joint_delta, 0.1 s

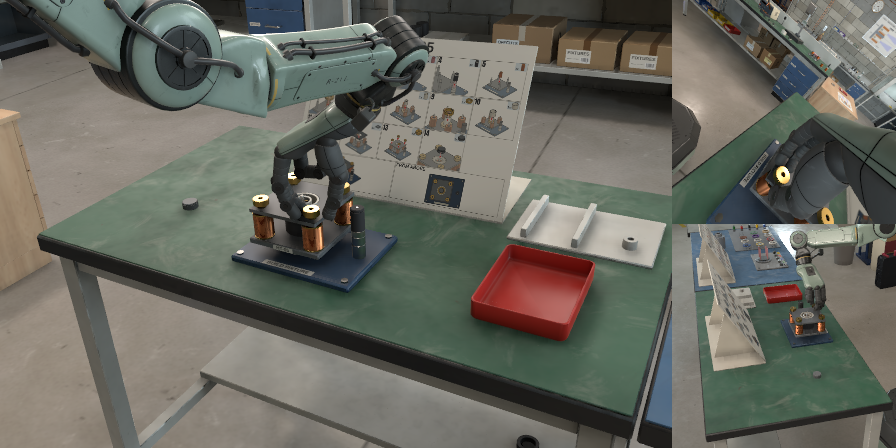R joints 1 36 49 33 -100 -114, 615 93 109, 0 0 -100, -41 91 0, 30, tips 19 32 148, 30 80 150, 8 81 150, -13 48 80. Torso joints 824. Base. Camera 18 -589 565, 60 64 -47, 71 -71 -5

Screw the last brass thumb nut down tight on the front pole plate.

R501499501501502503490t500507500i500495500m500494500r500500499 B500500500
